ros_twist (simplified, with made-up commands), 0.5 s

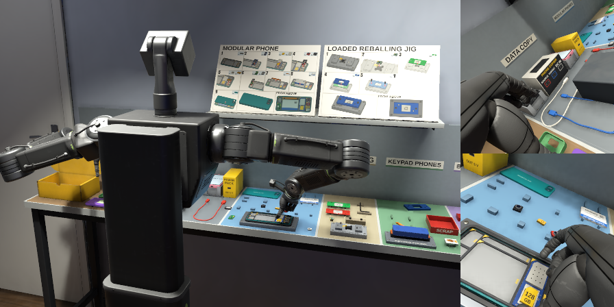R 428 -261 41, -5 37 -93, 100 1 -5, 41, tips 12 2 97, 13 75 97, 6 37 62, -8 34 54, -18 33 50. L 386 421 171, 15 -30 -94, -81 51 -29, 81, tips 13 10 103, 18 -89 104, 3 -89 105, -11 -90 102, -24 -88 86. Base. Camera -995 -499 667, 92 28 -26, 29 -96 0

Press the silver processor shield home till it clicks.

right_twist: {linear: {x: -0.029, y: -0.002, z: -0.004}, angular: {x: 0.00, y: 0.09, z: 0.03}}
right_gripper: {position: 0.039}
right_thumb: {thumb_x: 0.000, thumb_y: 0.000, thumb_z: 0.000}
right_index: {index_x: 0.000, index_y: 0.000, index_z: 0.000}
right_middle: {middle_x: 0.000, middle_y: 0.000, middle_z: 0.000}
right_ring: {ring_x: 0.000, ring_y: 0.000, ring_z: 0.000}
right_little: {little_x: 0.000, little_y: 0.000, little_z: 0.000}
left_twist: {linear: {x: 0.000, y: 0.000, z: 0.000}, angular: {x: 0.00, y: 0.00, z: 0.00}}
left_gripper: {position: 0.081}
left_thumb: {thumb_x: 0.000, thumb_y: 0.000, thumb_z: 0.000}
left_index: {index_x: 0.000, index_y: 0.000, index_z: 0.000}
left_middle: {middle_x: 0.000, middle_y: 0.000, middle_z: 0.000}
left_ring: {ring_x: 0.000, ring_y: 0.000, ring_z: 0.000}
left_little: {little_x: 0.000, little_y: 0.000, little_z: 0.000}
cmd_vel: {linear: {x: 0.000, y: 0.000}, angular: {z: 0.000}}
